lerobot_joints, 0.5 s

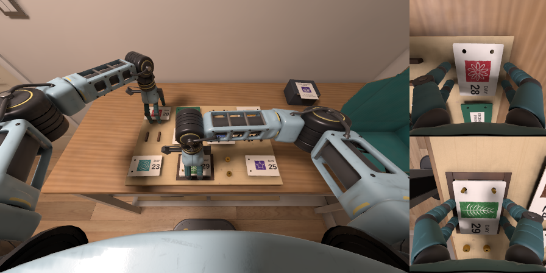R joints 72 13 -88 109 -107 93 -86, 334 36 40, 0 0 -100, 100 2 0, 76, tips 19 -44 131, 19 48 131, -19 48 131, -19 -45 131. L joints 85 31 -94 63 -91 82 32, 589 215 43, 0 0 -100, 100 -1 0, 90, tips 19 52 131, 19 -54 132, -19 -54 132, -19 54 132. Torso joints 686. Base. Head 0 56. Camera 126 1 534, 56 0 -83, 0 -100 0
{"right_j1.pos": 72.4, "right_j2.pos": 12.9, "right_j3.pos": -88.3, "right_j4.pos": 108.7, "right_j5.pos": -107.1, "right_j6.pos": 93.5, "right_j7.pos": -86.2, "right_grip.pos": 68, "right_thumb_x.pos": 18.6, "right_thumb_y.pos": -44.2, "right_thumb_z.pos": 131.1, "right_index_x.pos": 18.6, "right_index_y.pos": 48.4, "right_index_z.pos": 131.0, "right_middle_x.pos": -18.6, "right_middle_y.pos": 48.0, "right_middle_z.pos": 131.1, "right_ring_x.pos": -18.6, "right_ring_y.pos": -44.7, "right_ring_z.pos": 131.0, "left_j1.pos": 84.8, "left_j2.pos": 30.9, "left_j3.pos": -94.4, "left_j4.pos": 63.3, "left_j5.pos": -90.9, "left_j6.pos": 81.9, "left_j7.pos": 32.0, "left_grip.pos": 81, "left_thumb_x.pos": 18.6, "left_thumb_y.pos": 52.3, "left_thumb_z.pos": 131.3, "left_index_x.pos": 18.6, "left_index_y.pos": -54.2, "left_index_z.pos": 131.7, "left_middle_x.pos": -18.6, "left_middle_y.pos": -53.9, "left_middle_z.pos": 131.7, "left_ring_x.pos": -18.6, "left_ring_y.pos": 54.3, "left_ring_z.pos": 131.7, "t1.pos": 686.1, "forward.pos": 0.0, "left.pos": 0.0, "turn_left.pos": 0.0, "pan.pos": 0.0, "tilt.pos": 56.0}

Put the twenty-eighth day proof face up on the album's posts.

{"right_j1.pos": 74.3, "right_j2.pos": 14.0, "right_j3.pos": -85.9, "right_j4.pos": 109.9, "right_j5.pos": -104.4, "right_j6.pos": 95.5, "right_j7.pos": -86.0, "right_grip.pos": 100, "right_thumb_x.pos": 18.6, "right_thumb_y.pos": -64.9, "right_thumb_z.pos": 131.2, "right_index_x.pos": 18.6, "right_index_y.pos": 65.8, "right_index_z.pos": 131.2, "right_middle_x.pos": -18.6, "right_middle_y.pos": 65.4, "right_middle_z.pos": 131.3, "right_ring_x.pos": -18.6, "right_ring_y.pos": -66.0, "right_ring_z.pos": 131.1, "left_j1.pos": 84.3, "left_j2.pos": 30.8, "left_j3.pos": -94.5, "left_j4.pos": 63.1, "left_j5.pos": -91.1, "left_j6.pos": 81.2, "left_j7.pos": 31.7, "left_grip.pos": 54, "left_thumb_x.pos": 18.6, "left_thumb_y.pos": 40.6, "left_thumb_z.pos": 130.9, "left_index_x.pos": 18.6, "left_index_y.pos": -43.8, "left_index_z.pos": 131.1, "left_middle_x.pos": -18.6, "left_middle_y.pos": -43.3, "left_middle_z.pos": 131.1, "left_ring_x.pos": -18.6, "left_ring_y.pos": 43.5, "left_ring_z.pos": 131.1, "t1.pos": 686.1, "forward.pos": -0.1, "left.pos": 0.0, "turn_left.pos": 0.0, "pan.pos": 0.0, "tilt.pos": 56.0}
